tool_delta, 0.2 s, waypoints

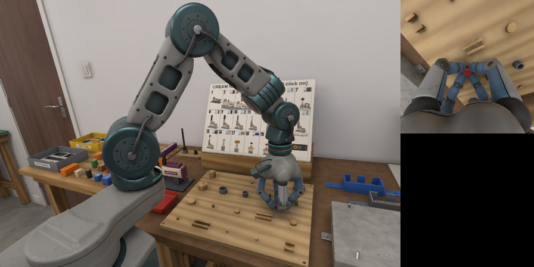R 183 419 562, 0 100 -1, 14 1 99, 16, tips 0 -17 157, 18 0 157, 0 18 157, -17 0 157. Base. Camera 446, -3 31 95, 99 11 0

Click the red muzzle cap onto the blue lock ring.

R513506462500500500486t500509496i488500494m500486493r513500493 B500500500
